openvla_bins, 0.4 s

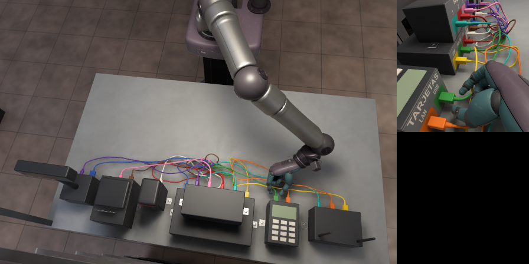R 285 219 1103, -10 92 38, -98 -16 14, 10, tips 15 29 124, 15 65 125, 6 43 74, -10 40 66, -21 39 59. Base. Camera 1950, -7 -40 -91

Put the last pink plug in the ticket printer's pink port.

111 93 115 128 128 128 26 128 128 128 128 128 128 128 128 128 128 128 128 128 128 128 128 128 128
